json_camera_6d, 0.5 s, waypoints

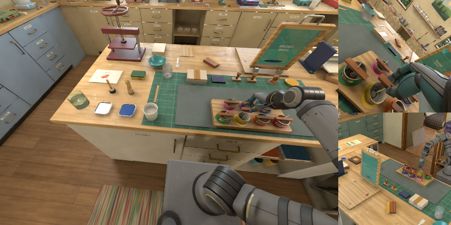R 368 -18 561, 0 58 81, 10 -81 58, 12, tips 12 27 104, 20 52 105, 5 52 105. Base. Head 6 54. Camera 572, 0 -58 -81
{"arm": {"position": [0.368, -0.018, 0.561], "rotation": [-0.995, -0.086, 0.058, 0.104, -0.809, 0.579], "gripper": 0.012, "thumb": [0.012, 0.027, 0.104], "index": [0.020, 0.052, 0.105], "middle": [0.005, 0.052, 0.105]}, "base": [0.000, 0.000, 0.000], "head": [0.102, 0.950]}

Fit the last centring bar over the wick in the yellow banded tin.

{"arm": {"position": [0.368, 0.002, 0.587], "rotation": [-0.994, -0.093, 0.064, 0.113, -0.808, 0.578], "gripper": 0.000, "thumb": [0.013, 0.032, 0.103], "index": [0.019, 0.049, 0.105], "middle": [0.005, 0.050, 0.104]}, "base": [0.000, 0.000, 0.000], "head": [0.101, 0.950]}
